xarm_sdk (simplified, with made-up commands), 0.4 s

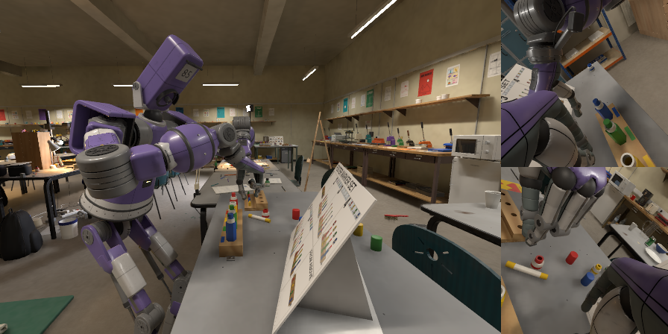R 496 -53 981, 0 1 -100, 63 77 1, 18, tips 14 24 124, 15 70 125, 6 44 74, -10 40 66. L 426 42 1027, 1 -3 -100, -36 93 -3, 0, tips 15 -42 124, 16 -54 126, 6 -43 68, -10 -41 61. Base. Camera 711 -736 1181, -29 94 -15, 96 30 -1
right.set_servo_cartesian([496.4, -52.7, 981.0, 179.4, -0.3, 140.7])
right.set_gripper_position(158)
right.move_thumb(14.3, 23.8, 123.8)
right.move_index(14.9, 69.6, 125.1)
right.move_middle(6.3, 43.7, 74.3)
right.move_ring(-10.1, 40.2, 66.1)
left.set_servo_cartesian([425.9, 41.8, 1026.6, -178.3, 0.0, -158.8])
left.set_gripper_position(0)
left.move_thumb(15.0, -42.3, 123.9)
left.move_index(16.5, -54.0, 125.6)
left.move_middle(5.9, -43.5, 68.2)
left.move_ring(-10.1, -41.3, 60.6)
base.move(0.0, 0.0, 0.0)

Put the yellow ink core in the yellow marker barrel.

right.set_servo_cartesian([497.4, -52.9, 980.4, 179.4, -0.4, 140.7])
right.set_gripper_position(161)
right.move_thumb(14.4, 23.8, 123.8)
right.move_index(14.8, 69.2, 125.0)
right.move_middle(6.3, 43.9, 74.6)
right.move_ring(-10.1, 40.2, 66.2)
left.set_servo_cartesian([427.1, 41.7, 1026.4, -178.3, -0.1, -158.9])
left.move_thumb(15.1, -45.4, 123.0)
left.move_index(17.2, -50.9, 124.8)
left.move_middle(5.9, -43.5, 68.0)
left.move_ring(-10.1, -40.8, 61.3)
base.move(42.2, -21.5, 7.7)
